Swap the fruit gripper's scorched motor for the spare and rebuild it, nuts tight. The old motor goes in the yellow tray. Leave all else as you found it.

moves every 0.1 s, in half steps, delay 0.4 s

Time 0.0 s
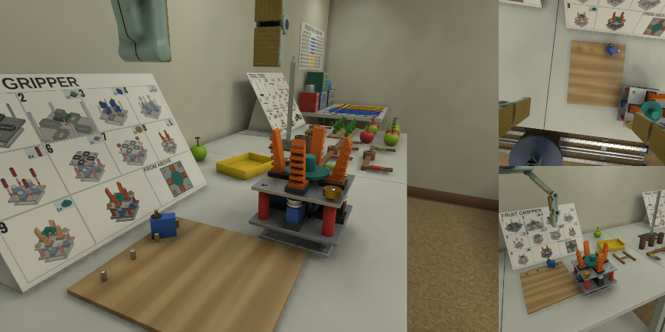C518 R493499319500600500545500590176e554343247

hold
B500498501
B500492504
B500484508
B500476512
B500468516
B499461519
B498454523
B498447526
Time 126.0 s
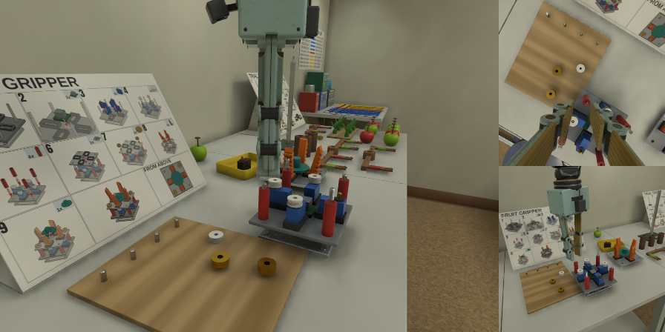C518 R500534357502600499496501600034e568359326

R477570497501462506500
R493548499501472506500
R499522502501484506500
hold
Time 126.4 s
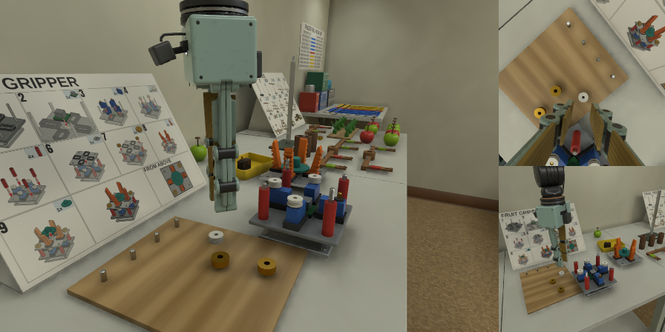C518 R486549355503600500462501592034e555375327

R500502500
hold
R500502500
R501512498
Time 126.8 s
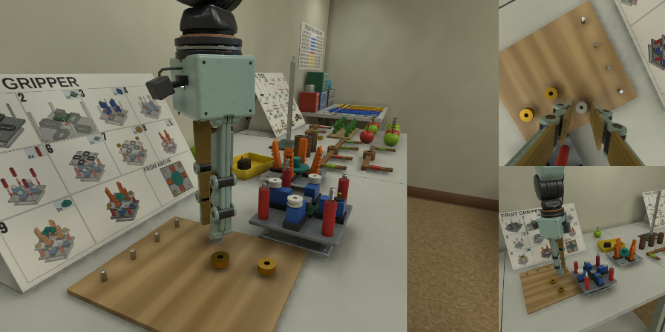C518 R485556355501600500450500586034e553379328

R502522497
R502526497
R500522500
R500512500
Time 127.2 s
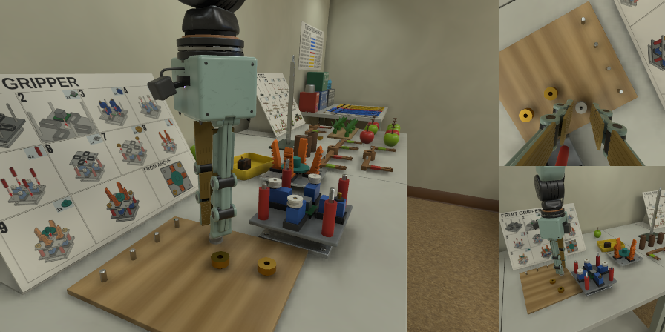C518 R485556355500600500450500586034e553379328

hold
hold
hold
R500502500500500500466
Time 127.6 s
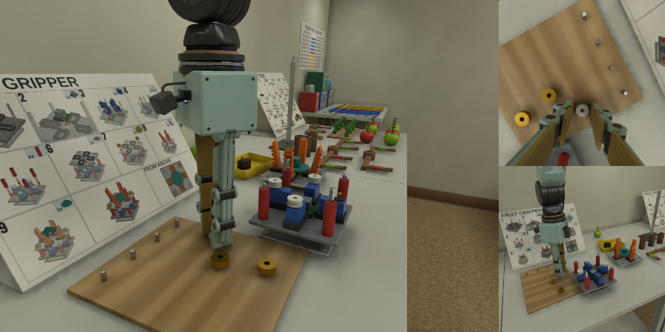C518 R485561355500600500450500586034e551382328

R500500500
hold
hold
hold
hold
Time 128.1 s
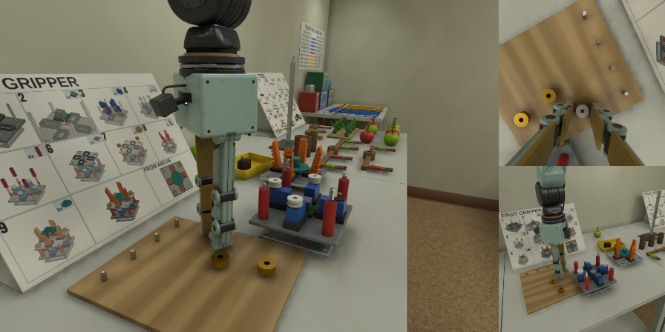C518 R486561355500600500450500586034e551382328

R500498500
R500488500500498500500
R500472500500496500500
R504442501500490500500
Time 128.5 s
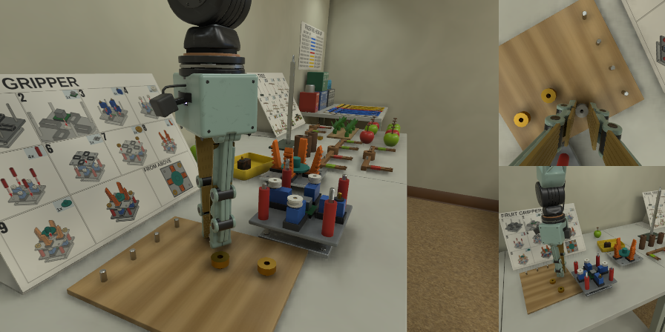C518 R486561355500600500450500586022e551382328

R513416503500482500500
R533398503498476499500
R550398504500472497500
R571414508498472496500
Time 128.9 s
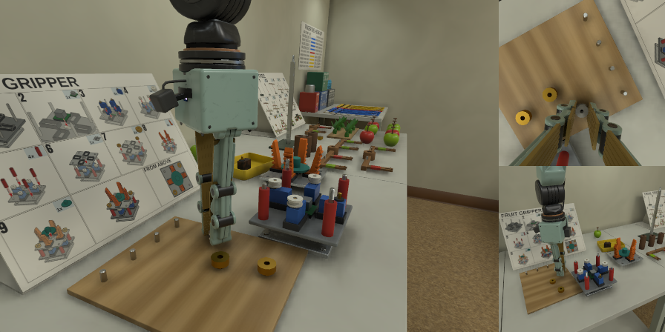C518 R486557355500600500448500585022e554378327

R589430510498472496500
R607458511498472496500
R615476513498472496500
R618502512499472494500
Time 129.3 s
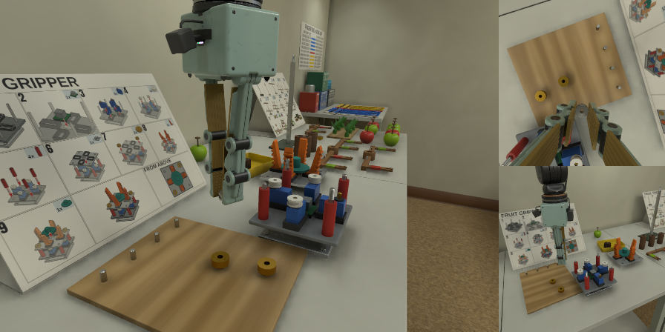C518 R493537356498600501434498575022e566360325

R615518513499472494500
R602534510499474494500
R585544509499478494500
R553544504501486496500
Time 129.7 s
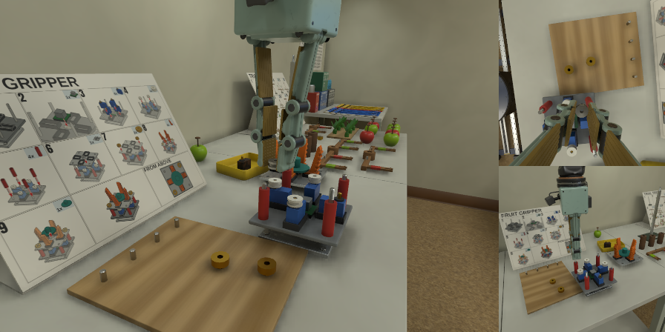C518 R515529358498600500420498560022e579348328

R523536500
R504518498
R500508500
hold
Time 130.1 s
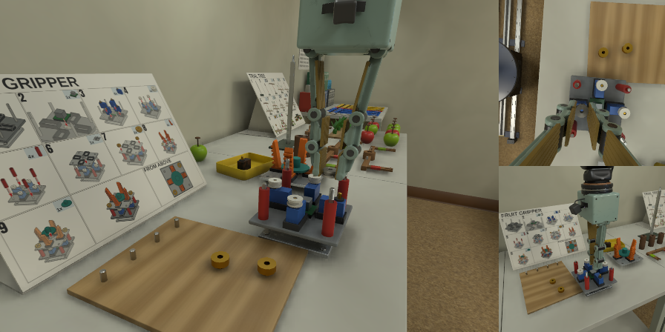C518 R534536360499600500411499545022e583348333

hold
hold
hold
R500502500
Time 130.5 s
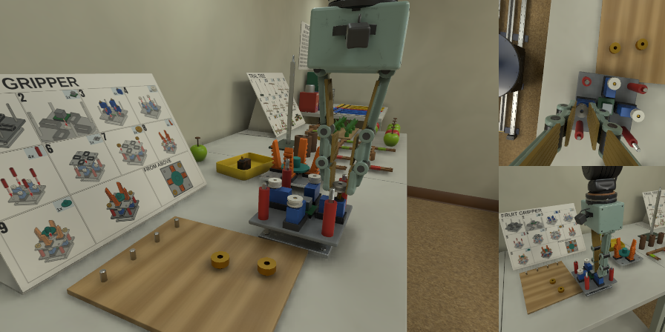C518 R536540360500600500410500544022e581350334

R498506499
R498510499
R500512500
R500512500
R500514500
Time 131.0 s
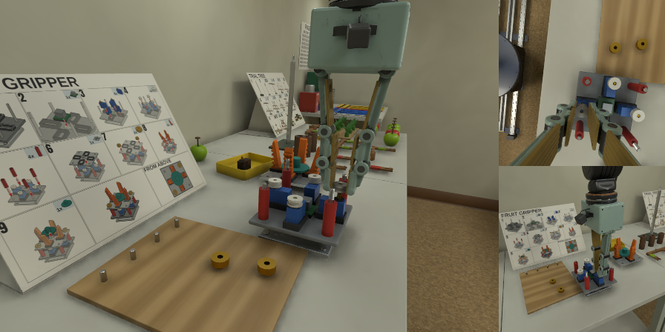C518 R536540360500600500410500544022e581350334

R500514500
R500506500
hold
hold
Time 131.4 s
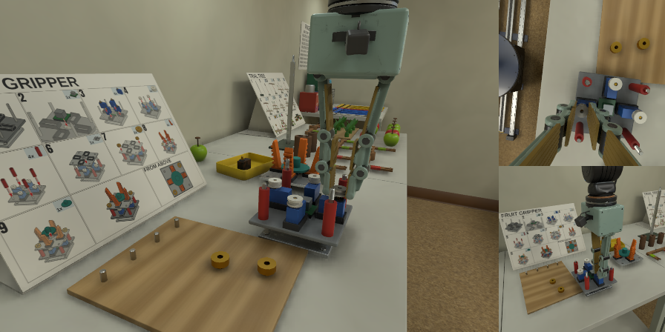C518 R536543360500600500410500545022e579352334

R500500500
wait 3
R500500500500500500540
R500500500500500500540
R500500500500500500540
R500500500500500500540
R500500500500500500540
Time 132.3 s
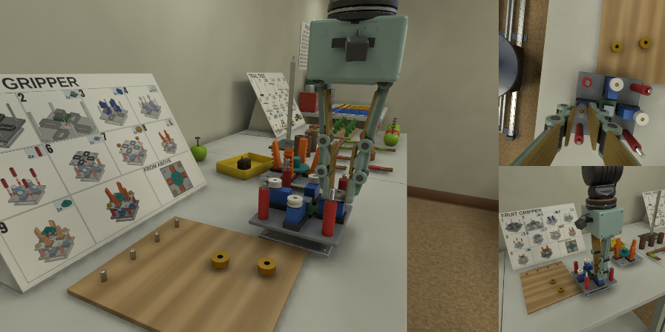C518 R536543360500600500410500544022e579352335

R500500500500500500540
R500500500500500500540
R500500500500500500540
R500500500500500500540
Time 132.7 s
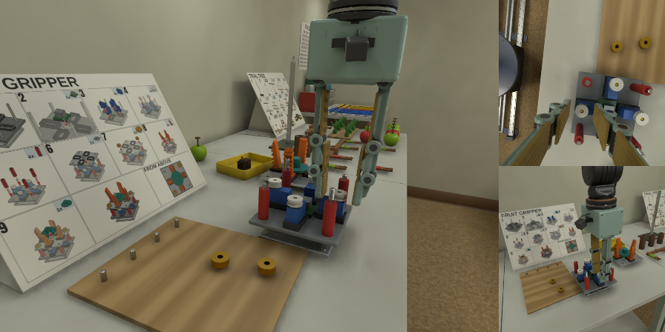C518 R536543360500600500410500545060e579352335

R500500500500500500540
R500500500500500500533
hold
hold
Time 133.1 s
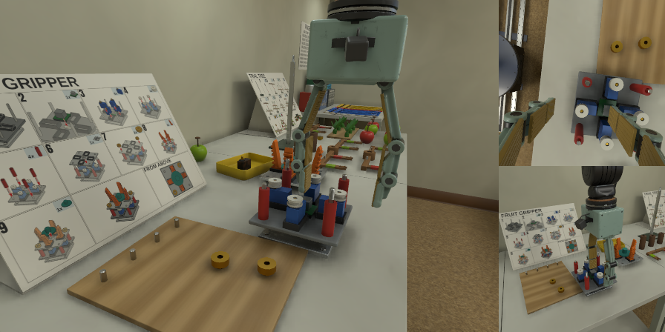C518 R536543360500600500410500545117e579352335

hold
hold
hold
R500496500
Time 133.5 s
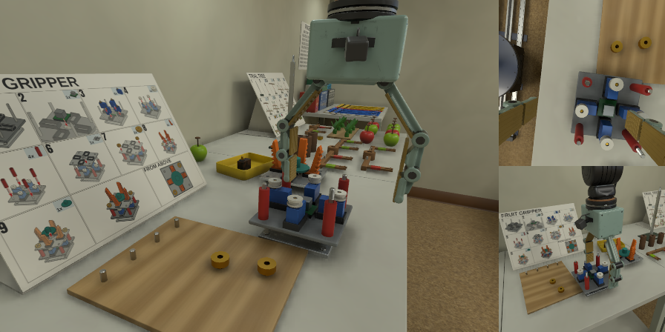C518 R536543360500600500410500545158e579352335

R500486500
R501472506500502500500
R499456520500512500500
R496450543498526499500
R493458573498544499500
R489474597498556499500
R488488608500562500500
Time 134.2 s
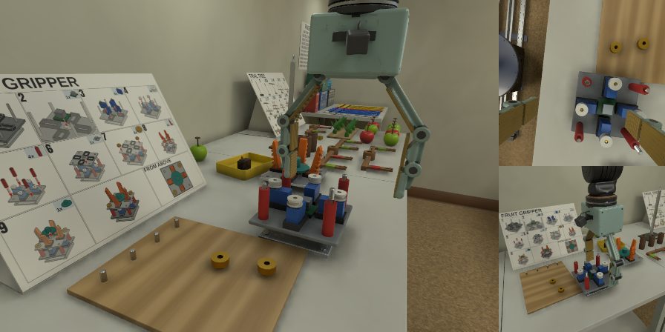C518 R536539361500600501411499546157e582349334

R488496611500564500500
R490502612503564500500
R490510612503562500500
R489512609504562501500
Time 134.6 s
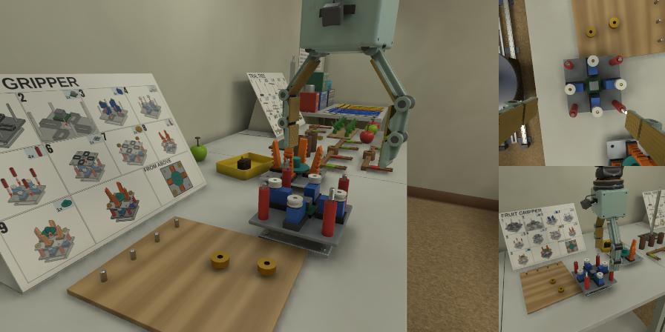C518 R534532377500600499431501572157e587349342

R489516609504562501500
R489518609504562501500
R489522607504562501500
R490522599504564501500
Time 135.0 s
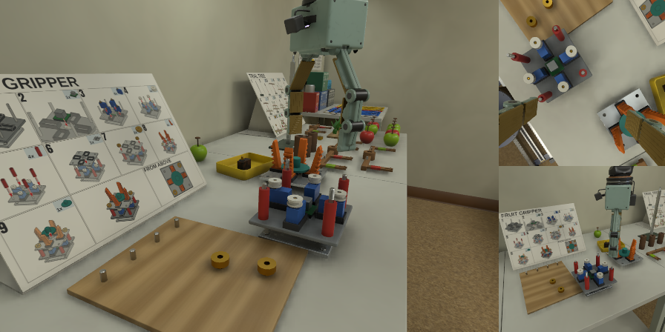C518 R531532399501600498470502595158e588357355

R491522582504560501500
R493520556504546501500
R497514533506530502500
R499508514506514502500
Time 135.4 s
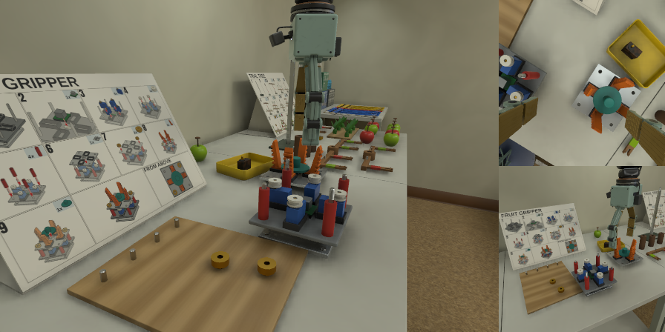C518 R529535421501600498515502599158e588368367

R500502503504504501500
hold
hold
R499514502
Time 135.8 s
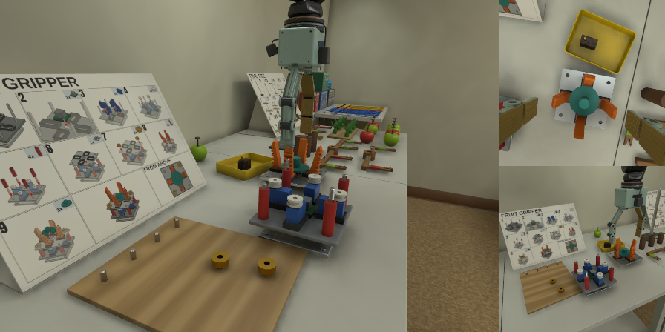C518 R528539432500600499544501590158e588373372

R499534502
R499566502
R500586500
R500590500
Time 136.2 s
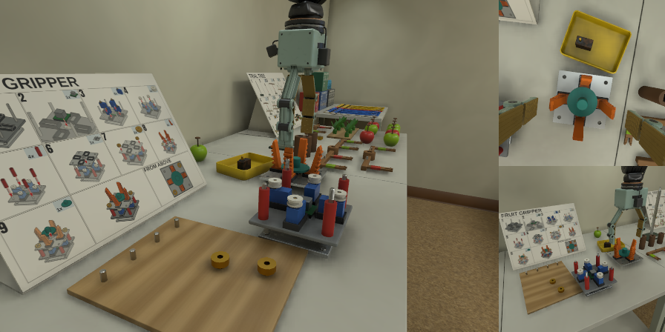C518 R528539432500600500544500590158e587373372

R501578498
R501554498
R500534500
R500514500
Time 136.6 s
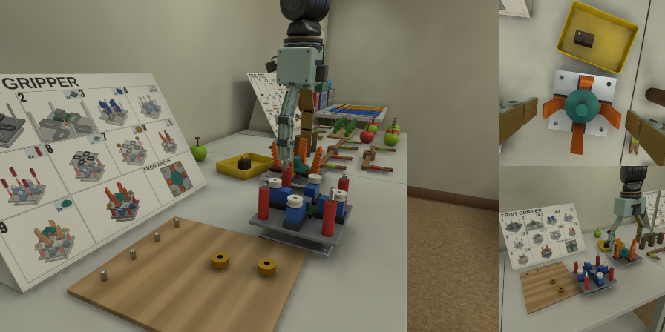C518 R528553432501600499544500590157e583383376

hold
hold
hold
R500500500500500500476
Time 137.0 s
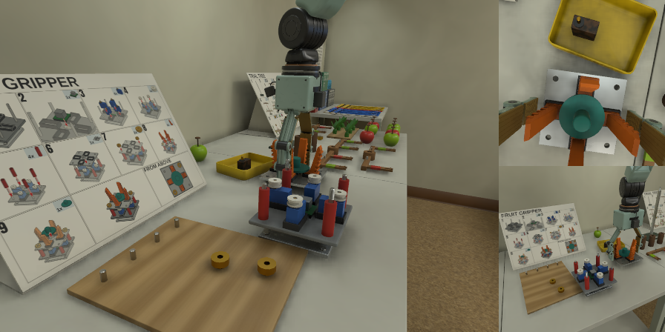C518 R528563432500600500544500590158e581388378

hold
hold
hold
hold
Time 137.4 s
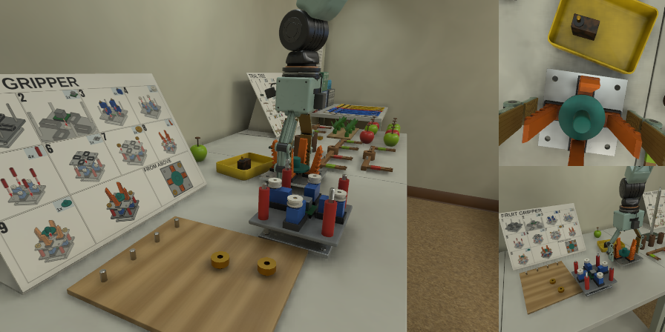C518 R528563432500600500544500590157e581388378

hold
R500494500
R500482500
R501454498
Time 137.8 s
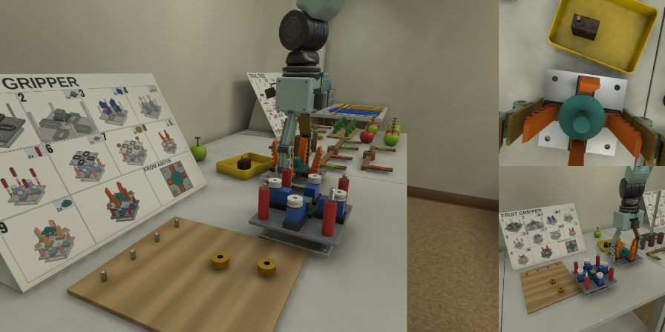C518 R528563432500600500544500590139e581388378

R499422494
R497402478
R495400452
R493414425
R491432406
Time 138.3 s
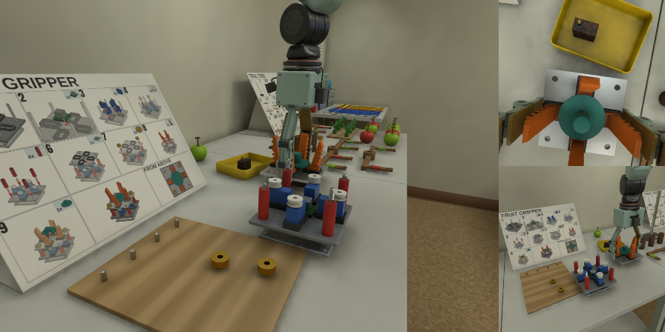C518 R528556431499600500544500590139e583382376

R490450394
R490464387
R490474384
R490484382
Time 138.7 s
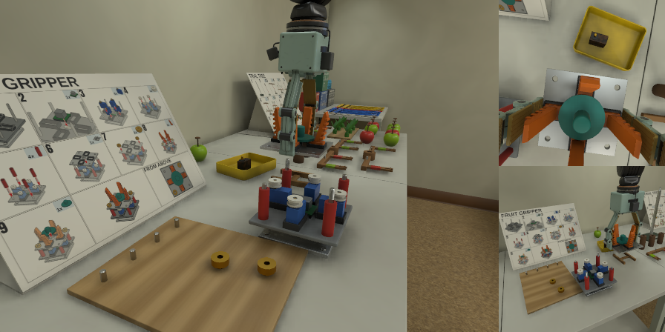C518 R527538418499600501544499590139e586366363

R488492383
R490496382
R491502390
R492508401
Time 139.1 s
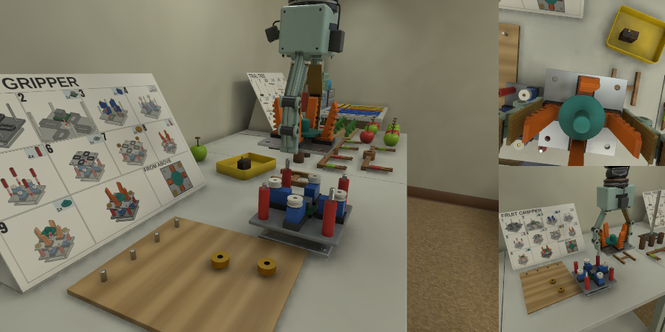C518 R525533394499600502544499590139e584356349

R493514428
R497516459
R498514486
hold
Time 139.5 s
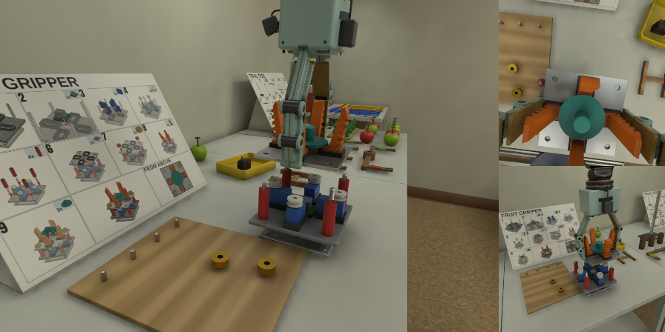C518 R523534372500600502544499590139e580352336

hold
hold
hold
R500498497
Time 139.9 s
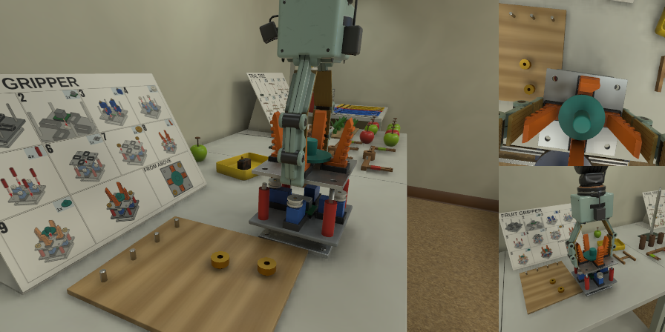C518 R523537367500600500544500590139e578353335

R498498496
R498502499
R500506500
R500508500
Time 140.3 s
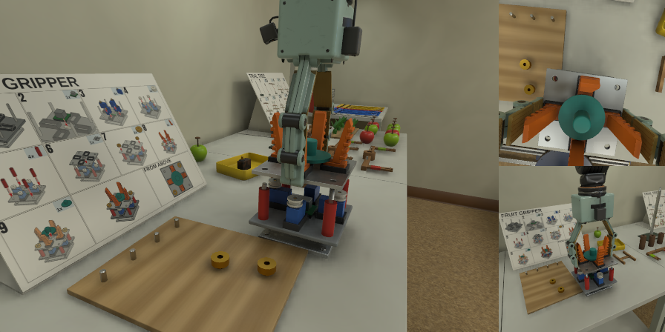C518 R523537367500600500544500590139e578353335

R500508500
R500508500
R501510498
R501508498
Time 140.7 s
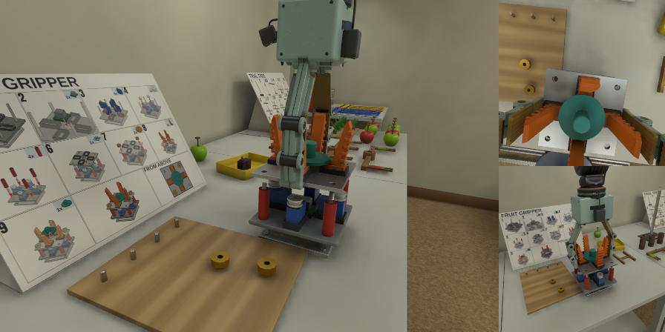C518 R522538366500600500544500590139e577354335

R500508500
R500508500
R498508499
R500508500
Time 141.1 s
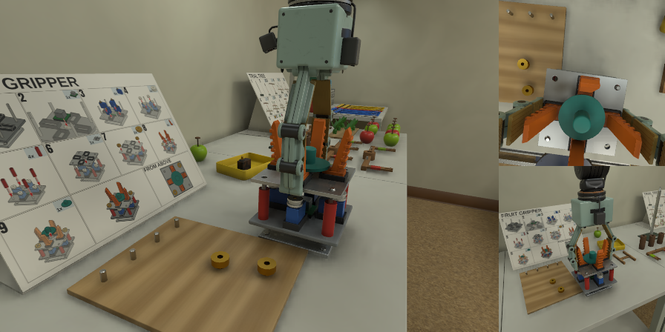C518 R523540366500600500544500590139e576355336

R500508500
R500506500
hold
hold
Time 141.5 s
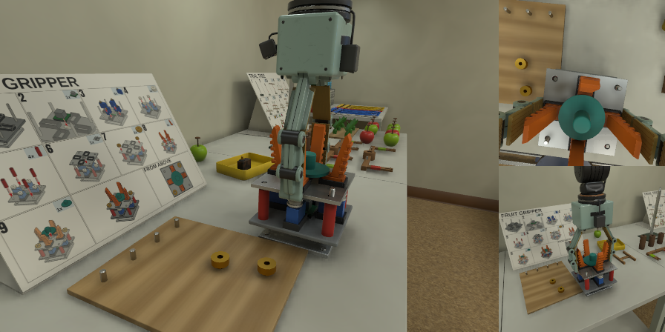C518 R523543366500600500544500590139e575357336

R500498500
hold
hold
hold
